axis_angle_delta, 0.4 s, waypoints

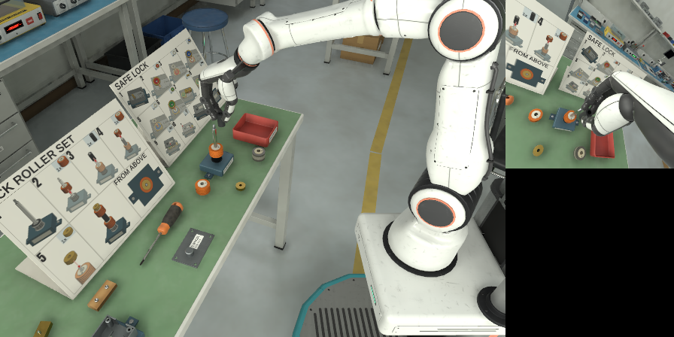R 551 -352 1025, 0 0 -100, 79 -62 0, 11, tips 21 49 176, 34 81 178, 8 83 178, -14 61 80, -31 59 72. Camera 463 539 1654, 0 -73 -69, -100 0 0

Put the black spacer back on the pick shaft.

position: 2.2 -0.9 0.1; rotation: -0.14 0.06 -0.99 2.2; gripper: 0.0; thumb: 0.1 1.1 -0.3; index: -0.2 -0.6 -0.2; middle: 0.0 -0.5 -0.2; ring: 0.0 0.0 0.0; little: 0.1 0.0 0.0
